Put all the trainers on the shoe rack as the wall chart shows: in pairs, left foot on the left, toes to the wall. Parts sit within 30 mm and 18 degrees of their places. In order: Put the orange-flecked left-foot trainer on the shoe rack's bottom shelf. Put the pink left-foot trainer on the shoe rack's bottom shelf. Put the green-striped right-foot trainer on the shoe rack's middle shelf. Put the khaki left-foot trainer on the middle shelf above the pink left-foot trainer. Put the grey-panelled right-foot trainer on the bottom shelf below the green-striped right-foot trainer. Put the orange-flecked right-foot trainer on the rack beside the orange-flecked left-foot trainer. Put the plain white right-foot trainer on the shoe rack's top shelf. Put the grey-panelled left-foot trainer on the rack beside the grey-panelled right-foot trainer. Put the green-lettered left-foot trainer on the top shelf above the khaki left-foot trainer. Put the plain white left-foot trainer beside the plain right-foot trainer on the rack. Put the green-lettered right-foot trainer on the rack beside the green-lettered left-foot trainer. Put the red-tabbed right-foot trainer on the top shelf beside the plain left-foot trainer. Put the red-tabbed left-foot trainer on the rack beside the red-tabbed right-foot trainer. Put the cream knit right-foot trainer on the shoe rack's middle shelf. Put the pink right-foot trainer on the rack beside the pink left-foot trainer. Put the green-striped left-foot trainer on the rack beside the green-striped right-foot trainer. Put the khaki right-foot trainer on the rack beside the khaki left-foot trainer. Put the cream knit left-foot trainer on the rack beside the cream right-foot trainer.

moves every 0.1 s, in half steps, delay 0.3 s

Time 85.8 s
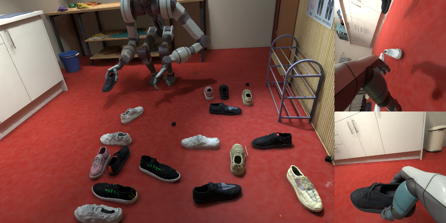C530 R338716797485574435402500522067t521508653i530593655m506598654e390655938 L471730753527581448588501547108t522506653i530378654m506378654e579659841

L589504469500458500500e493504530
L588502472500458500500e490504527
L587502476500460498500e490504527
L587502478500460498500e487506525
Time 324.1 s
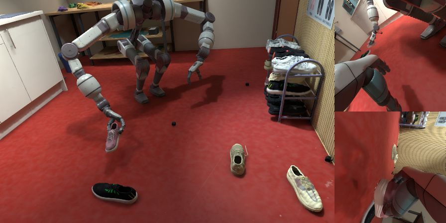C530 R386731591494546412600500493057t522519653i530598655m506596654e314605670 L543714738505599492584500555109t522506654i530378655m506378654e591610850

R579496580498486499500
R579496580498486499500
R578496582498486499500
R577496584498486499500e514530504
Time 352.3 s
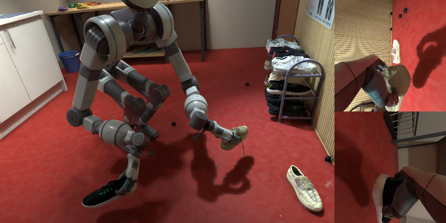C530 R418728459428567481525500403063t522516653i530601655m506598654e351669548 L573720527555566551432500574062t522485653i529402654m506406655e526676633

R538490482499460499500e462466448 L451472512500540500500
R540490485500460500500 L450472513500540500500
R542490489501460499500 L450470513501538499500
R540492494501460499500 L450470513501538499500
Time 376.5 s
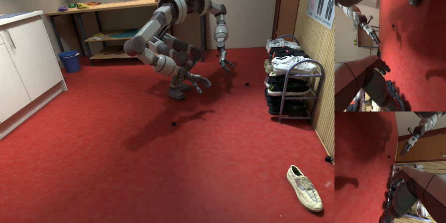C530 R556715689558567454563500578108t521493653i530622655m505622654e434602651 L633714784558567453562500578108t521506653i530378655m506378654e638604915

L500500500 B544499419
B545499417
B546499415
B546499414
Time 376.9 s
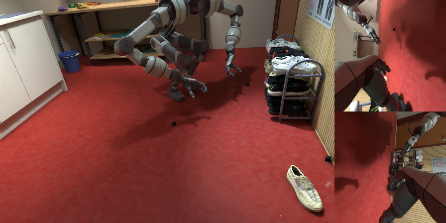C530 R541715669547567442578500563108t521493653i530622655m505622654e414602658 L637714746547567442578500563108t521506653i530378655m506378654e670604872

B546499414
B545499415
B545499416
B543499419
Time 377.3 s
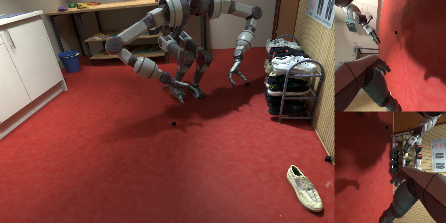C530 R520715651531567433591500542108t521493653i530622655m505622654e394602672 L631715701531567432591500542108t521506653i530378655m506378654e694604816

B542499423
B540499427
B537500431
B534500436
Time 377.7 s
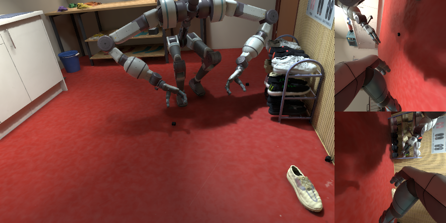C530 R494715639514567427598500518108t521493653i530622655m505622654e377602690 L615715661514567427598500518108t521506653i530378655m506378654e704604756

B531500442
B527500448
B524500455
B520501463
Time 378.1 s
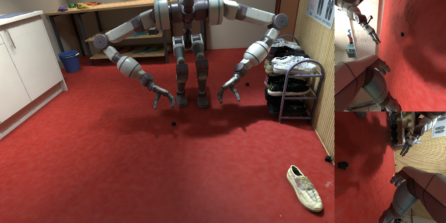C530 R471715633498567426600500498108t521493653i530622655m505622654e367602707 L594715630498567426600500498108t521506653i530378655m506378654e701604706

B516501471
B511501478
B507500486
hold
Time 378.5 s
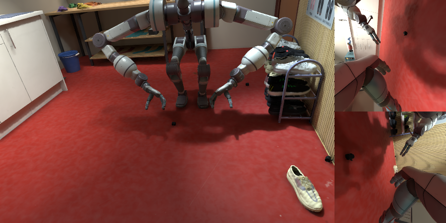C530 R456715633488567427599500484108t521493653i530622655m505622654e363602720 L577715613488567427599500484108t521506653i530378655m506378654e693604673

B502502497
B503506494
B505511489
B507515484
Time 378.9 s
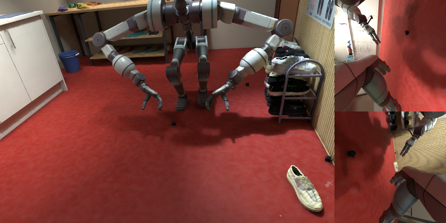C530 R451715633485567427598500480108t521493653i530622655m505622654e362602725 L571715608485567427598500480108t521506653i530378655m506378654e689604663

B509519480
B511523475
B512527472
B514530468
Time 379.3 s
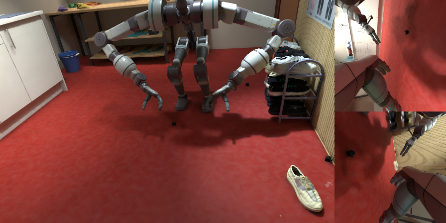C530 R451715633483567428597500477108t521493653i530622655m505622654e365602727 L571714604483567427597500477108t521506653i530378655m506378654e690604656

B515532466
B516534463
B517536462
B518537460
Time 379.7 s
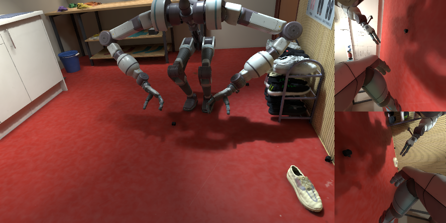C530 R453714633476567430595500468108t521493653i530622655m505622654e377602735 L569714593476567429595500468108t521506653i530378655m506378654e694604630

B519538459
B519538458
B518538459
B518538460
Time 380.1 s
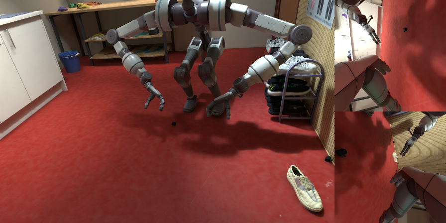C530 R455714632469567432591500459108t521493653i530622655m505622654e388602741 L566714581469567432591500459108t521506653i530378655m506378654e694604609

B517536461
B516534463
B515532466
B514530469
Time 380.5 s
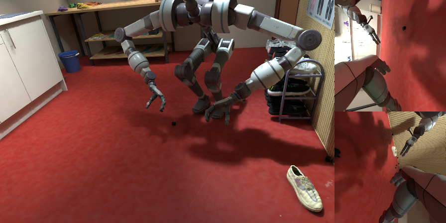C530 R457714631461567436585500448108t521493653i530622655m505622654e404602747 L562714567461567436585500448108t521506653i530378655m506378654e692604579

B513527472
B511523475
B509519479
B506515484
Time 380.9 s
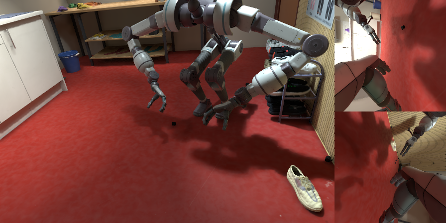C530 R459715630455567441580500439108t521493653i530622655m505622654e418602751 L556715556455567441580500440108t521506653i530378655m506378654e687604555

B504511489
B503506493
hold
hold
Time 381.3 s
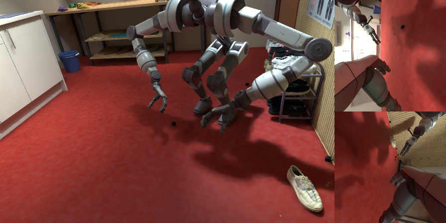C530 R460715630451567444575500434108t521493653i530622655m505622654e427602753 L552715549451567444575500434108t521506653i530378655m506378654e682604538

hold
hold
hold
L513502491500498500500
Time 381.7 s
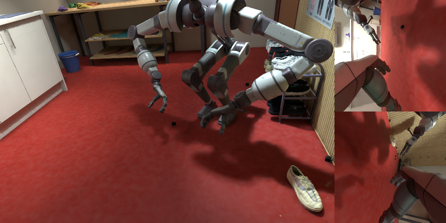C530 R460715630451567444575500434108t521493653i530622655m505622654e428602753 L551714548451567444575500434108t521506653i530378655m506378654e681604537

L529506482499494501500
L553514466497488503500
L574518453496482504500
L588520446494480505500
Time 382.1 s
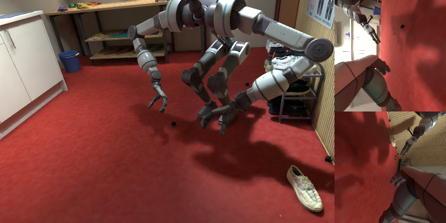C530 R460715630451567444575500434108t521493653i530622655m505622654e428602753 L553715547451567444576500435108t521506653i530378655m506378654e682603537

L591520443494480505500
L593520442494480502500
L594520443494478502500
L594522443493478504500
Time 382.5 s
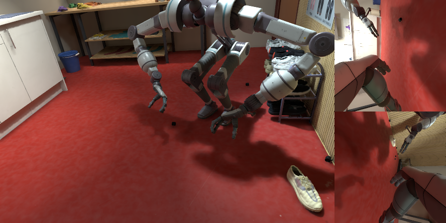C530 R460715630451567444575500434108t521493653i530622655m505622654e428602753 L569718537457564436583500444108t521506653i530378655m506378654e685596538

L594522443493480504500
L595522445493480501500
L595520445493478501500
L595520445493478501500
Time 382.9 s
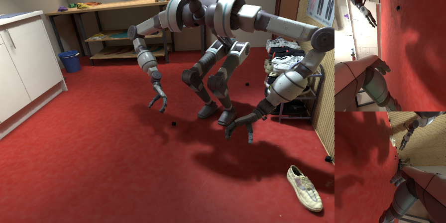C530 R460715630451567444575500434108t521493653i530622655m505622654e428602753 L589722524465560428590501457108t521506653i530378655m506378654e686589536

L595522445493478501500
L597522446493478501500
L595522447493478501500e501508504
L597520446494480500500
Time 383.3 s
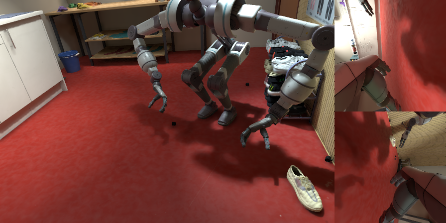C530 R460715630451567444575500434108t521493653i530622655m505622654e428602753 L610726512475556421596501471108t521506653i530378655m506378654e687587537

L597520446494480500500
L598520448493478498500
L596522449492478500500
L592524453493480501500
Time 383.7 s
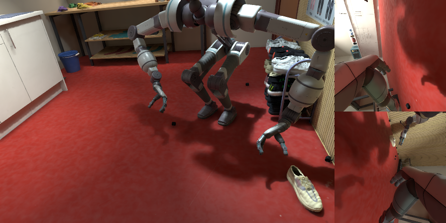C530 R460715630451567444575500434108t521493653i530622655m505622654e428602753 L631730500487553416599501484108t521506653i530378655m506378654e687588537

L583532458494482500500
L561546470496486498500
L538560482497490497500
L515560492499494499500
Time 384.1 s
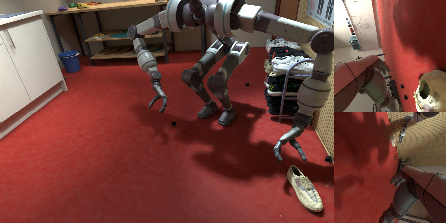C530 R460715630451567444575500434108t521493653i530622655m505622654e428602753 L651735489498548413600501498108t521506653i530378655m506378654e688593541

L503548497
L500526500
hold
L500500500
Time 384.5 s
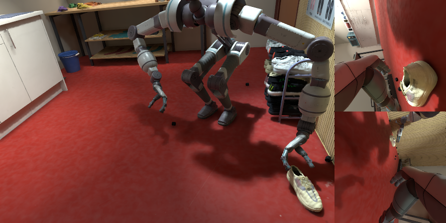C530 R460715630451567444575500434108t521493653i530622655m505622654e428602753 L658746486503547412600500504108t521506653i530378655m506378654e689604547

hold
L500502500
L500514500
L500530500
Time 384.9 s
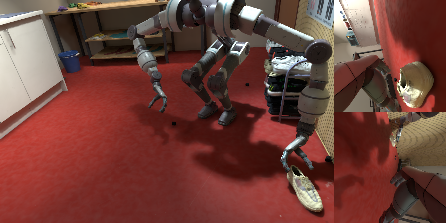C530 R460715630451567444575500434108t521493653i530622655m505622654e428602753 L658748486504547412600500504108t521506653i530378655m506378654e688608548

L499552501
L499568501t500499500m500502500
L500568503t500495500i500504500m500505500
L500556500t500492500i500507500m500508500
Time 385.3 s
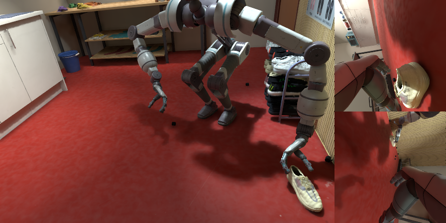C530 R460715630451567444575500434108t521493653i530622655m505622654e428602753 L658752486504547412600500504108t521506653i530378655m506378654e687611550

L500534500t500490500i500510500m500510500
L500514500t500489500i500510500m500511500
L500504500t502502500i500510500m500511500
Lt502504500i500510500m500511500
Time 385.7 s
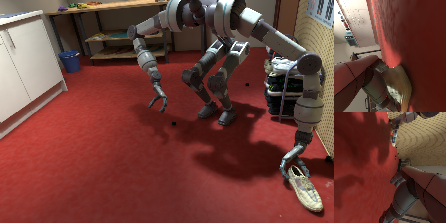C530 R460715630451567444575500434108t521493653i530622655m505622654e428602753 L658765486503547412600500504096t521500653i530384655m506384654e683625555

Li500510500m500511500
Li500510500m500511500
Li500499500m500512500
Lm500505500
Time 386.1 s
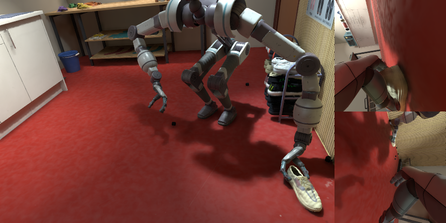C530 R460715630451567444575500434108t521493653i530622655m505622654e428602753 L658766486504547412600500504083t521500653i530397655m506398655e682627556

Lt500498500i500501499m499500500
Lt501487501i500510499m500502499
Lt501476501i499517498m500506498
L500498500t501468500i499519497m501510497
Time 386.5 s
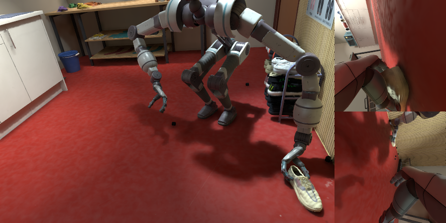C530 R460715630451567444575500434108t521493653i530622655m505622654e428602753 L658766486504547412600500504080t521502653i530398655m506407655e682627556

L500490500t501470500
L500476500t501470499i500520497m500511497
L500452500
L500428500e525424465
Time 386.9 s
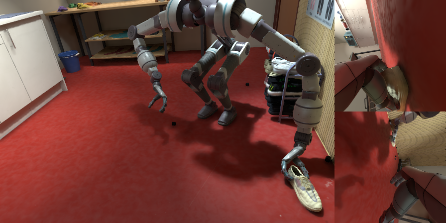C530 R460715630451567444575500434108t521493653i530622655m505622654e428602753 L658766486504547412600500504072t521497654i530403654m506408654e682627556

L501406499
L500394500
L490396504499502501500
L475408511499506501500
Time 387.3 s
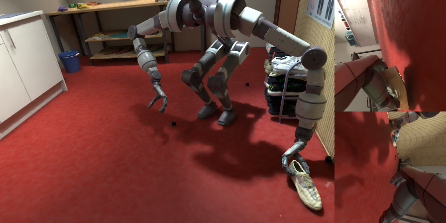C530 R460715630451567444575500434108t521493653i530622655m505622654e428602753 L658755486504547412600500504067t522495654i530405654m505410654e686617552

L451434523497512500500
L427456533497516500500
L410474543499518501500
L404480545499520501500
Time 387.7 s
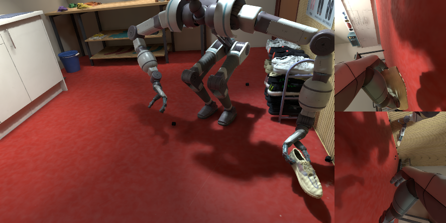C530 R460715630451567444575500434108t521493653i530622655m505622654e428602753 L655734488502548412600500502066t522494654i530406654m505411654e689595542

L402484550499520501500
L401484551499520501500
L402484552500522500500t499474498m501508498
L402484552500522500500
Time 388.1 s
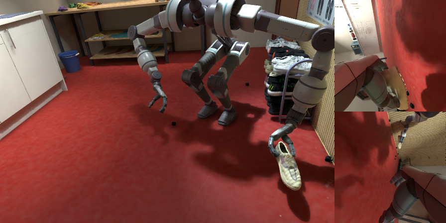C530 R460715630451567444575500434108t521493653i530622655m505622654e428602753 L635729497490547412599500489066t522494654i530406654m505411654e688589539

L403484554499522501500
L402484555499522501500
L405484555500520500500
L406484557500520500500
